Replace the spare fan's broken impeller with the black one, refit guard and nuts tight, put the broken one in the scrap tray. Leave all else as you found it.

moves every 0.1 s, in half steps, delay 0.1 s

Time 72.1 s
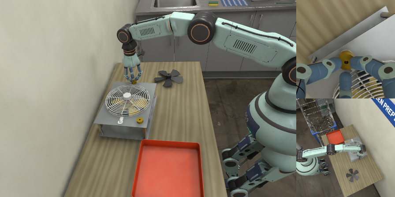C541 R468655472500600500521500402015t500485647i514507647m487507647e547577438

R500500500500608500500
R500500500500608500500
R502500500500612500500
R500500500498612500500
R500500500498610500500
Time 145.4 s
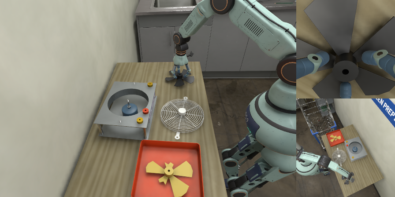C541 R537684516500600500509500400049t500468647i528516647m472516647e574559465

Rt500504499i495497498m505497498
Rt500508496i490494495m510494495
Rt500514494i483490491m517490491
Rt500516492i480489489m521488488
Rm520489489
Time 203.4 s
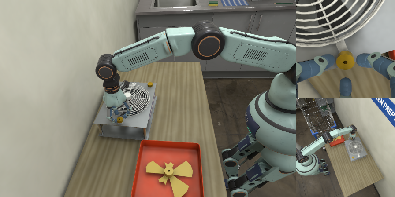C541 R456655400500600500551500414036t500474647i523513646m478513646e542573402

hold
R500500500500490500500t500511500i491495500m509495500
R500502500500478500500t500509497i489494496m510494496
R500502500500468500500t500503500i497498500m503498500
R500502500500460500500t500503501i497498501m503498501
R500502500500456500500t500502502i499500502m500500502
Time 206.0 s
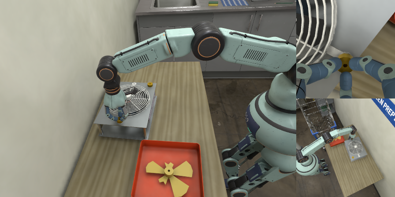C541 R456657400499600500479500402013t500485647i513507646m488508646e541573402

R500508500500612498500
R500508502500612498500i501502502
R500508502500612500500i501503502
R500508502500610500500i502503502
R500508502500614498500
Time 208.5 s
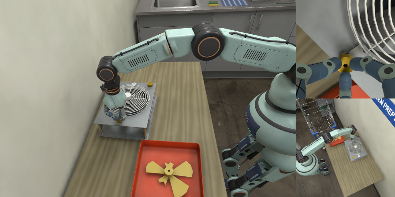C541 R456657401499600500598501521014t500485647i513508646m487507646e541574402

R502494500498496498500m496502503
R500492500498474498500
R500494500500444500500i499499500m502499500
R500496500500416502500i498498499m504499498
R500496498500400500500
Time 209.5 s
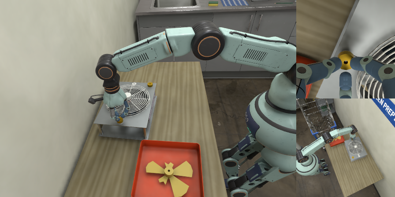C541 R456655400500600500515500599015t500485647i513508647m487508647e541573402

R500500500500390500500
R500502500500388500500
R500502500500390500500
R500500500500390500500
R500500500500390500500
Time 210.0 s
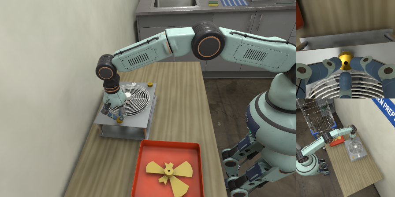C541 R456656400500600500416500554015t500485647i513508647m487507647e542573402

R500500500500390500500
R500500500500390500500
R500500500500390500500
R500500500500390500500
R500500500500388500500
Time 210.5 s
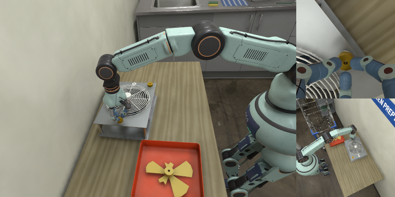C541 R456655400500600500406500465015t500485647i513508647m487507647e542573402

R500500500500390500500
R500500500500390500500
R500500500500390500500
R500500500500390500500
R500500500500390500500
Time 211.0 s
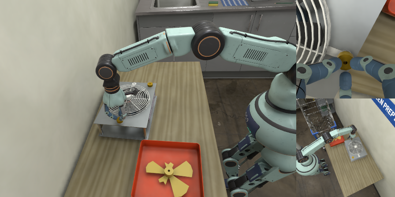C541 R456655400500600500483500401015t500485647i513508647m487507647e542573402

R500502500500388500500
R500502500500390500500
R500502500500390500500
R500502500500392502500
R500504500500408502500
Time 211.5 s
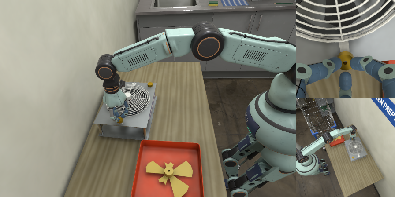C541 R456656400500600500577500436015t500485647i513508647m487507647e541574402

R500504500500428500500
R500510500500458500500
R500514500500490500500
R500510500500526500500
R500508500500558500500
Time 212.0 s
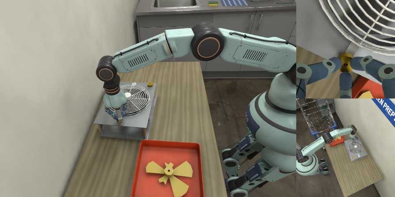C541 R456657400500600500599500484015t500485647i514508647m487507647e541574402

R500508502500586500500i499499499
R500508502500604500500
R500508500500610498500m497499501
R500508500500612498500i498500499
R500508502500614498500
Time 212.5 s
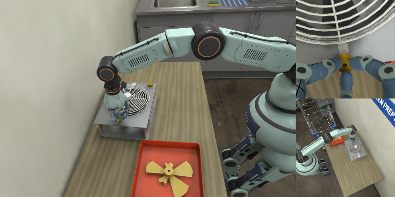C541 R457657400500600499559500419014t500485647i514507647m489508646e541574402

R500508502500614498500
R500508502500614498500m496499502
R500506502500614498500
R500508502500614498500t500499500
R500508502500612498500m496499502
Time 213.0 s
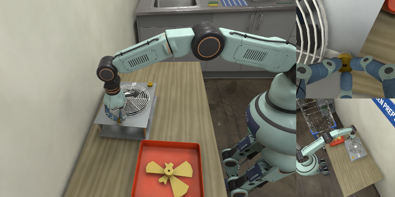C541 R456657400499600499459499409014t500485647i513508646m488508646e541574402

R502508502500612498500m495499502
R502508502500614498500
R502508502500614498500i498499500
R502508500500612498500m494499503
R502508500500612498500
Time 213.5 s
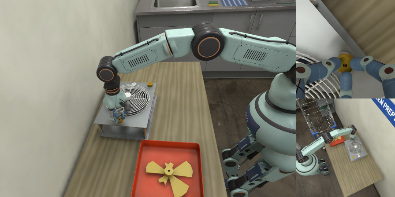C541 R456657400499600500401499489014t500484647i513508647m488508646e541574402

R502508502498614498500
R502508502498614498500i499498499m494499502
R504508500500612498500
R504508500500614498500m493499502
R502508498498614500500
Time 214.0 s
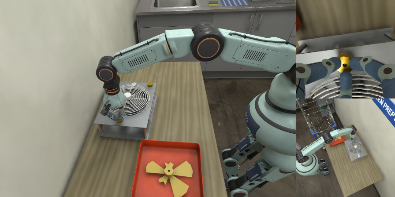C541 R456657401500600500440500580014t500484647i513508647m488507646e541574402

R502508498498612500500
R502508498500612498500m493499503
R502508498500614498500m492499503
R502508498500614500500i499499499m492500503
R502508498500614500500
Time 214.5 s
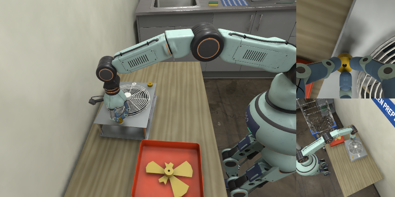C541 R456657401500600500538500592014t500484647i513507647m488507646e541574402

R500508496498610500500
R500508496498594500500
R500508498500574500500
R498508498500544500500m491500504
Rm491501504
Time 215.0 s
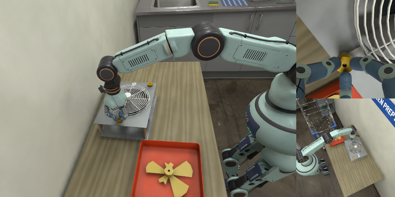C541 R457657401500600500596500528014t500484647i513507646m487507646e541574402

hold
hold
R500502498i500501500
R500494498500496500500
R500494498500474500500i501501501
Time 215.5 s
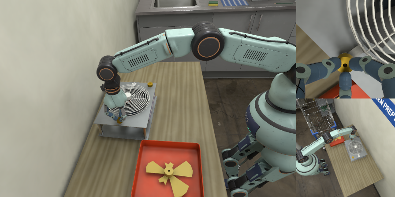C541 R456657401500600500598500522017t500484647i512507646m483507649e541573402

R500494500500446500500m504500499
R500496500500418500500m507500497
R500496500500400500500
R500498500500390500500
R500500500500388500500
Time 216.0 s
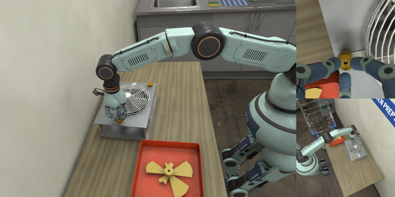C541 R456656400500600500570500571016t500484647i514508647m485508647e541573402

R500500500500388502500
R500500500500390502500
R500500500500392500500
R500500500500390500500
R500500500500390500500
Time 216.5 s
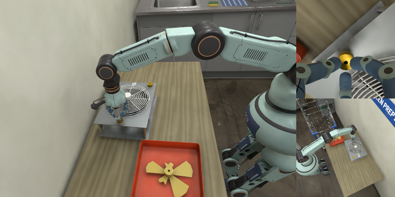C541 R456656400500600500464500593016t500484647i514508647m486508647e542573402

R500500500500388500500
R500502500500390500500
R500502500500390500500
R500500500500390500500
R500500500500390500500
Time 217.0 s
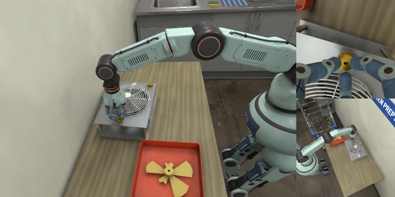C541 R456656400500600500401500516016t500484647i514508647m486508647e541573402

R500500500500390500500
R500500500500388500500
R500500500500388500500
R500500500500390500500
R500500500500390500500
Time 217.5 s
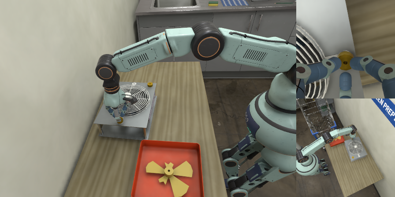C541 R456656400500600500436500423016t500484647i514508647m486508647e541574402

R502500500500388502500
R502502500500390502500
R500500500500392500500
R498500500500390500500
R500500500500390500500
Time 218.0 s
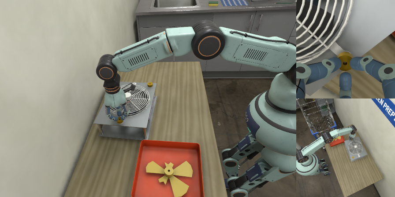C541 R457656400500600500524500403016t500484647i514508647m486508647e541573402

R500502500500390500500
R500504500500392500500
R500504500500406502500
R500504500500430502500
R500508500500460500500
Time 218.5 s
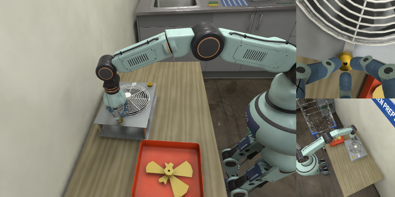C541 R456656400500600500594500467016t500484647i514508647m486508647e541574402

R500514500500490500500
R500512500500520500500
R500510500500546500500
R500508500500576500500m501499500
R500508498500598500500m502499499
